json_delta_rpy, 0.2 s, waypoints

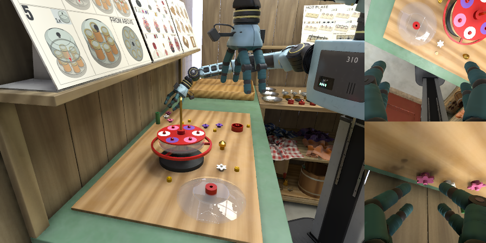R 574 -592 61, 66 11 -74, -17 99 0, 40, tips 19 -28 131, 19 28 131, -19 28 131, -19 -28 131. L 517 77 316, 0 0 -100, 0 -100 0, 112, tips 19 66 131, 19 -66 131, -19 -66 131, -19 66 131. Base. Camera 795 584 427, -22 -91 -36, -97 24 -1

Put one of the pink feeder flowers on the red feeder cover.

{"right": {"position": {"x": 6.6, "y": 1.4, "z": -8.2}, "thumb": {"thumb_x": 0.0, "thumb_y": -0.1, "thumb_z": 0.0}, "index": {"index_x": 0.0, "index_y": -0.2, "index_z": 0.0}, "middle": {"middle_x": 0.0, "middle_y": 0.6, "middle_z": 0.0}, "ring": {"ring_x": 0.0, "ring_y": -0.6, "ring_z": 0.0}}, "left": {"position": {"x": -0.2, "y": -0.1, "z": 0.1}}}
